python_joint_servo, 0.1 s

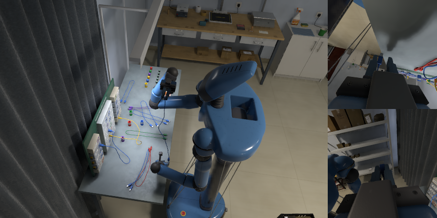R joints 5 65 142 92 -94 27, 336 -16 715, 9 99 -8, 100 -9 -1, 15. L joints -13 -13 110 46 -102 99, 290 6 41, -27 -66 -70, 96 -25 -13, 29. Torso joints 690. Base. Camera 240 1045 1686, 6 -70 -71, -99 -14 5
right.servo_j([0.092, 1.130, 2.471, 1.609, -1.645, 0.465])
right.gripper.move(0.015)
left.servo_j([-0.224, -0.218, 1.921, 0.807, -1.779, 1.735])
left.gripper.move(0.029)
torso.move(0.690)
base.move(0.000, 0.000, 0.000)

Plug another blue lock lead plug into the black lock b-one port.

right.gripper.move(0.000)
left.servo_j([-0.309, -0.216, 1.913, 0.797, -1.723, 1.792])
